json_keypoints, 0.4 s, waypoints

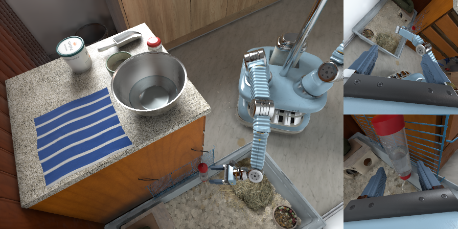R 706 -304 229, 16 -90 -40, -98 -10 -16, 67. L 356 277 732, 57 -61 -56, -47 -79 39, 94. Camera 1038 -316 1402, -47 -23 -85, -29 95 -10
{"right": {"points": [686.9, -196.5, 277.1, 749.1, -300.0, 235.7, 663.7, -309.0, 221.4]}, "left": {"points": [288.5, 350.0, 799.1, 329.8, 231.8, 754.6, 383.2, 322.1, 710.1]}}

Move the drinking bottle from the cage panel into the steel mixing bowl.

{"right": {"points": [701.5, -227.8, 254.4, 761.4, -333.2, 214.3, 675.9, -340.4, 199.9]}, "left": {"points": [288.5, 349.8, 799.1, 329.8, 231.7, 754.6, 383.2, 322.0, 710.2]}}
